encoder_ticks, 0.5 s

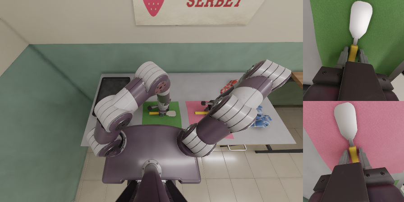R joints 46 34 27 106 0 12 44, 294 -436 820, 0 0 -100, -100 1 0, 34. L joints -49 36 26 104 -1 13 -40, 291 -76 820, 1 0 -100, -100 0 -1, 34. Torso joints 703. Base. Head 0 62. Camera 6 -3 1559, 47 0 -88, 0 -100 0
2576,2437,2360,3254,2044,2183,2552,34,1491,2457,2343,3234,2039,2201,1589,34,703,0,0,2048,2049,2754

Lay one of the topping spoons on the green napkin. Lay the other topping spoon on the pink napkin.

2569,2400,2349,3275,2045,2213,2534,38,1494,2418,2336,3261,2040,2221,1585,38,703,0,0,2048,2049,2754
